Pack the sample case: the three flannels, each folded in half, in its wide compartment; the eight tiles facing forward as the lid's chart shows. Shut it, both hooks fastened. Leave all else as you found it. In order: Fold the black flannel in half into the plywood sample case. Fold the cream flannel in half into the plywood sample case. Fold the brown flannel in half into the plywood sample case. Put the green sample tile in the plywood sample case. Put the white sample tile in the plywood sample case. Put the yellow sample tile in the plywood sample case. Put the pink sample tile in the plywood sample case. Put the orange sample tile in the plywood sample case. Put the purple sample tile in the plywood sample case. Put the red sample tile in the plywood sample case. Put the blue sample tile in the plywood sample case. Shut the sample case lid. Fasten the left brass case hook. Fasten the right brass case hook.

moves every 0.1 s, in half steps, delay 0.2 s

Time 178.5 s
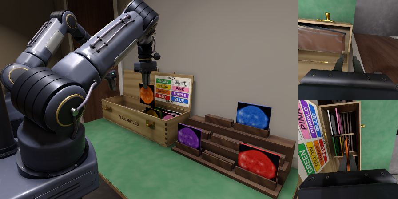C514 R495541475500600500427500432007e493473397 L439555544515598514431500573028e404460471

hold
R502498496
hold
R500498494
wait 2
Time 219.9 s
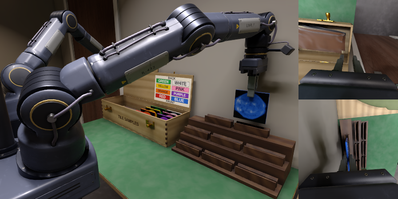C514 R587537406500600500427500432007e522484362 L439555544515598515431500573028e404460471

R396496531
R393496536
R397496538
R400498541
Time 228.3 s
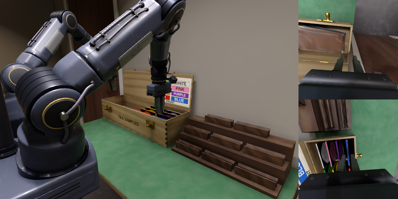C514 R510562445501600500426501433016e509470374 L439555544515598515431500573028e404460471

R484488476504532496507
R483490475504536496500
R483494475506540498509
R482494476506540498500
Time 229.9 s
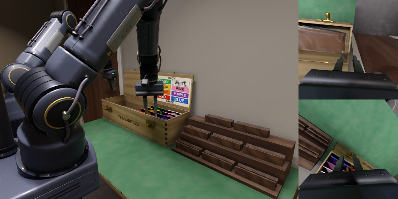C514 R500559433502599512400501510028e500455362 L439555544515598514431500573028e404460472

R491506492511522512505
R491508492513522512500
R491508492515524514500
R488508492516524515500
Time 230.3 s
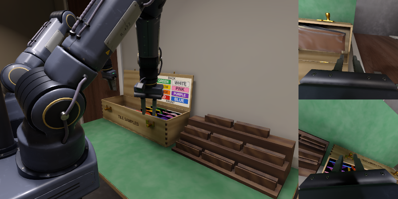C514 R497561432497598519404492526033e500454359 L439555544515598514431500573028e404460472

R489508494516522518500
R490508495517522517500
R492510494517522517503
R492510497519522518500
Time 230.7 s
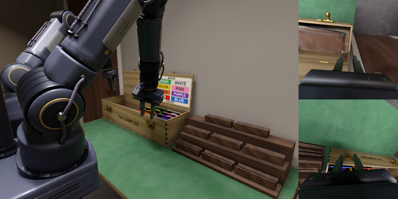C514 R495562431491595531411478540033e501454354 L439555544515598514431500573028e404460472

R492512497519522518500
R493512498520520520500
R493514498520522520500
R494514500521522521500
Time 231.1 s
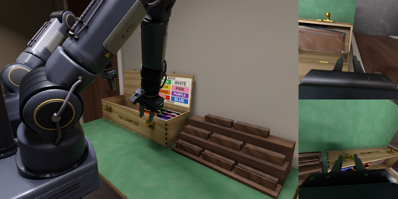C514 R494565430485588544422462549036e505457349 L439555544515598514431500573028e404460472

R493514501521520521500
R494516500521520521500
R496516501521520521500
R497514500519516518500
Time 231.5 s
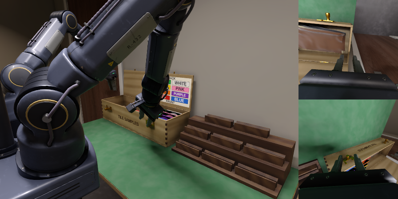C514 R493568430481578559436444553036e513465343 L439555544515598514431500573028e404460472

R499508501513512512500
R500504500508506506500
hold
hold
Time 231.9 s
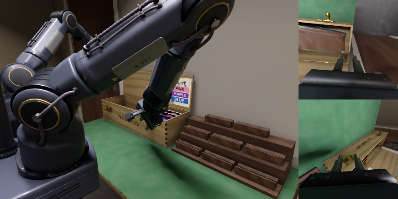C514 R493571431479568571450431552036e521477335 L439555544515598515431500573028e404460472

R497498500500500500500
hold
hold
hold
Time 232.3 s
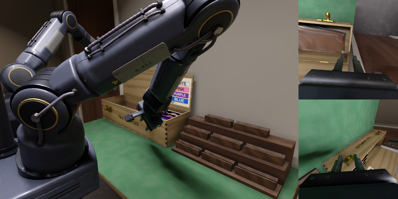C514 R493571431479566572452429551036e522479334 L439555544515598515431500573028e404460472

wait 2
L506478489504500496513
L515456478508500491534
L528432465512500487500
L537422457515500484540
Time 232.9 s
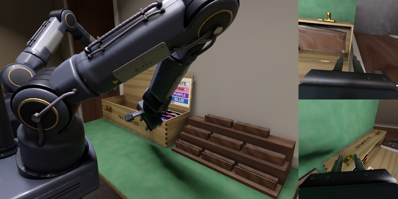C514 R493571431479566572452429552036e522479334 L441551542518597517431500573032e402457469

L545420452515500484530
L552426451515500484528
L560432450514500485500
L567432449514500485511
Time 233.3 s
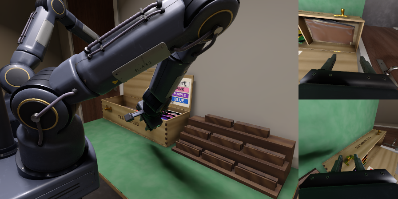C514 R493571431479566572452429552036e522479334 L450536533528592527431500573089e396447457

L574436450512500487500e506478452
L581438449512500487508
L585448451512500487500
L585454454512500487500
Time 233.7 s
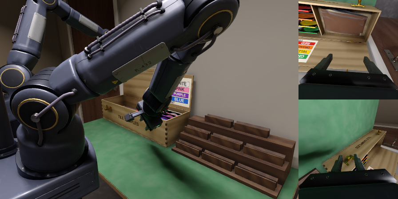C514 R493571431479566572452429552036e522479334 L463524524536587534431500573106e395443449

R499498499 L588466454511500488500
L588474457511500488500
L591484464510500491500
L594488467510500491500
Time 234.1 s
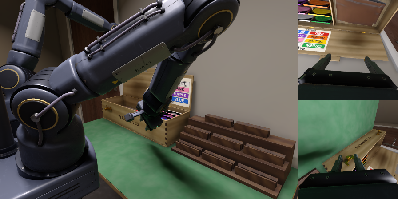C514 R493571431479566572452429552036e522479334 L481516515543580541431500572108e400441441

L576494478506500492500
L553496485505500493500
L527498495
L509498498
